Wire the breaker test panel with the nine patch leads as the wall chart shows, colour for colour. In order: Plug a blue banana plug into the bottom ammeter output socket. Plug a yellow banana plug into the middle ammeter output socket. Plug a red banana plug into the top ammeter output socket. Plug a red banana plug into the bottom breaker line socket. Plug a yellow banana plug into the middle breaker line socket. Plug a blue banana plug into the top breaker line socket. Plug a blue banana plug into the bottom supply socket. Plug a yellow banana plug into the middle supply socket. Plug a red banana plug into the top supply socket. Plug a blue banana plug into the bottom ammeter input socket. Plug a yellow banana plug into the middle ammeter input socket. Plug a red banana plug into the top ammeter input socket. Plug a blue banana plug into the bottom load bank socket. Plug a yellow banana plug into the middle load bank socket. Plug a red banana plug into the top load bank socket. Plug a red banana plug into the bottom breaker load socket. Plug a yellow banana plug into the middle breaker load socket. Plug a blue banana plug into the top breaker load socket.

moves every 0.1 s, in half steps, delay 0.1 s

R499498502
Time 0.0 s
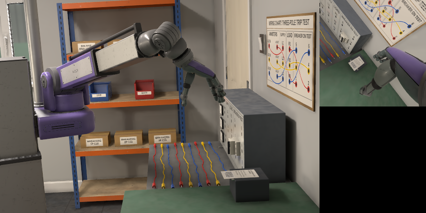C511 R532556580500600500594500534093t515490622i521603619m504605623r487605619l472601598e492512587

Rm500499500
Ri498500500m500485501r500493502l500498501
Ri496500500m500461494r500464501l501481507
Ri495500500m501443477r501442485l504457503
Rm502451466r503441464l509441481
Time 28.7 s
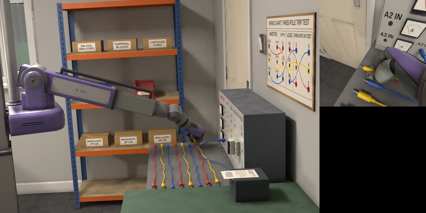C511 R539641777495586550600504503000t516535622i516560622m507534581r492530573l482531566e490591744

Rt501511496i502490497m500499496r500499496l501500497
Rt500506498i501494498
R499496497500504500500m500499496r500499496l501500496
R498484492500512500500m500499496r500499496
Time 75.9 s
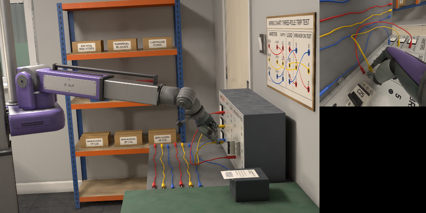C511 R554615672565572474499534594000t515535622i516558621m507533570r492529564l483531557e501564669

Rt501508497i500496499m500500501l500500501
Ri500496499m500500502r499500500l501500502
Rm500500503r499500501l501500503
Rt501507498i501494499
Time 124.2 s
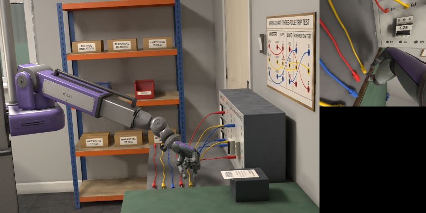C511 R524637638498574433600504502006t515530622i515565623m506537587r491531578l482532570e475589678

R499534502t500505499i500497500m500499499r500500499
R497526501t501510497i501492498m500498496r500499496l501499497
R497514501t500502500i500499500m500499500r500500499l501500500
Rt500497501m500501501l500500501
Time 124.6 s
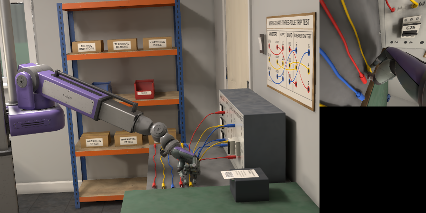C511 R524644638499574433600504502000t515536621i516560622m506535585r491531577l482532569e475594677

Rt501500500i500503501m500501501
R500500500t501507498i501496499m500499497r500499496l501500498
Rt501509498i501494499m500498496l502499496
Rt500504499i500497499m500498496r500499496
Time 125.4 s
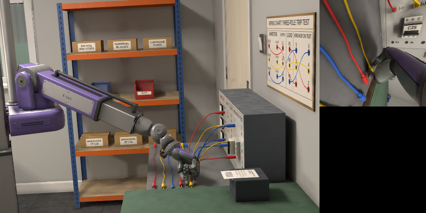C511 R524644638499574433600504502000t515538621i516562622m506533579r492529572l483531563e475594678

Rt501504499i501495499
R500490500t501505499m500500499
R498474499r500500498
R484470502m500500499
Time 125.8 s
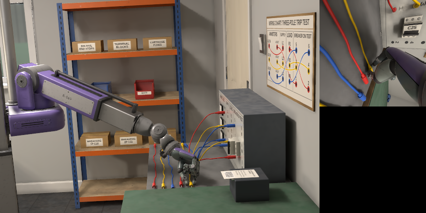C511 R524643638499574433600504502000t515538622i516562622m506534578r492530571l483531563e475592678

R458480509500502500500l501501500
R450494510500504500500
R458502509
R475506505
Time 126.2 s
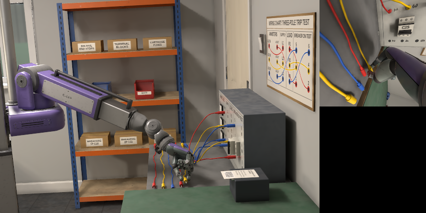C511 R516639640498574433600504501000t515538622i516562622m506534577r492530570l483531562e467590680

hold
hold
hold
hold
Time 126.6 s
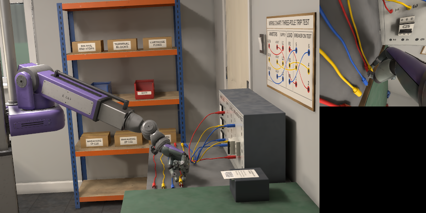C511 R514640640498574433600504501000t515538622i516562622m506534577r492530570l483531562e466591680

R500504500
R500508500
Rt501504498i500497499m500500501r499500500l500500502
Rt502503499i500498500
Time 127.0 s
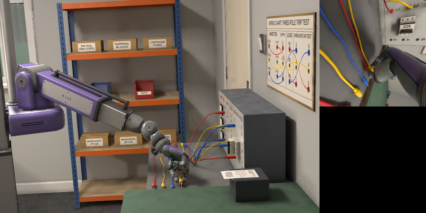C511 R514641640498574433600504501000t514538622i516562622m506534578r492530570l483531562e466591680

Rm500500502r500500501l500500503
Rt501502500i500498500m500501503r500500501
Rr500500501l501501503
Rm500501503r500501501
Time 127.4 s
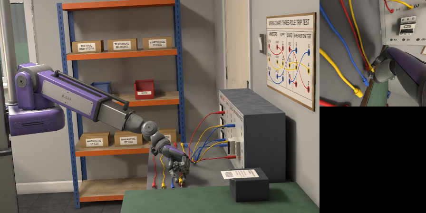C511 R514641640498574433600504501000t515537622i516563622m506534580r492530572l482531565e466591680

Rr500501501l500501503
Ri500499500r500500501
Rt501506498i501494499r500500499l500500501
Rt501507497i501493499m500499497r500499496l501500498
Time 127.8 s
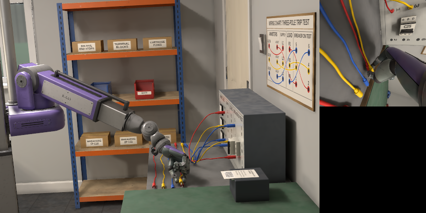C511 R514641640498574433600504501000t515538622i516562622m506535582r492531574l482532567e466591680

Rt501508497i501493498m500499496l501499496
Rm500499496r500499496
R498492503500496500500m500499496r500499496l501500497
R499476509500490500500i501493499m500499496r500500496
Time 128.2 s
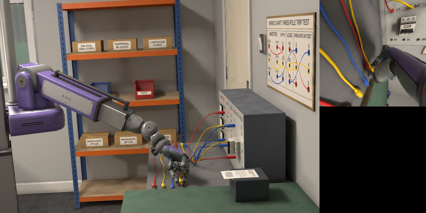C511 R514641640498574433600504502000t515538622i516562622m506534577r492529570l483531562e466591680

R498458521499480502500
R500444536499472502500
R500440558498464503500t501508497i501492498r500500497l501500499
R503444576498458503500t501510496i501491498m500500498r500500496
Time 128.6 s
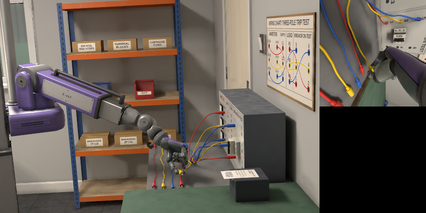C511 R515631648510574433598506520000t515538622i516562622m506533575r492529568l483531560e461582682

R504450589498454503500t502512495i502489497m501500497l501500498
R504452596498454503500t502513495i502488497m501500497r499500497l501500498
R503454598499454504500t502514494i502486496m500500497
R504454596499452504500t502515494i502485496r499500498
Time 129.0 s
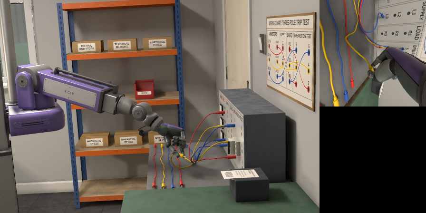C511 R516621667528573437586509550000t515539622i516562622m507533571r492529565l483531558e456573690

R505456597501452503500
R507456598501452503500r500500498
R510460593499454504500
R515462589499452504500
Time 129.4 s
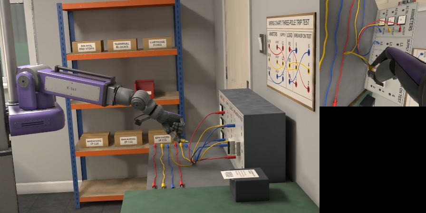C511 R518612687546573449565512575000t515539622i516561622m507533570r492529564l483531557e456565697

R525468586499452504500
R535476578499452504500
R547488570499454504500
R562500562499454504500
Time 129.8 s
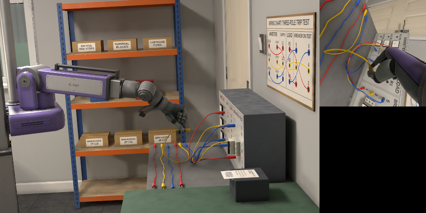C511 R525607704558574465536515592000t515539622i516561622m507533570r492529564l483531557e465560701

R576510552499454504500
R586518545501454503500
R589524532499462502500
R583526523499474502500
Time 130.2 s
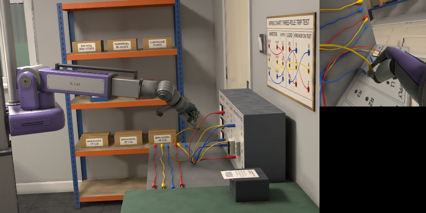C511 R542610714564575483506517598000t515539622i516561622m507533570r492529564l483531557e486563701

R566522512501486503500
R547518505502494501500
R529510500
R513504499t502511496i501490498
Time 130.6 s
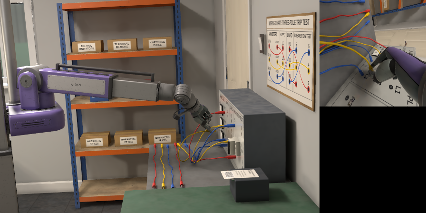C511 R553614716564575487500517599000t515539622i516561622m507533570r492529564l483531557e499566700

R503500499t502508497i501494499
Rm500500502r499500500l501500502
hold
Rt501508497m500500503r499500501l501500503
hold
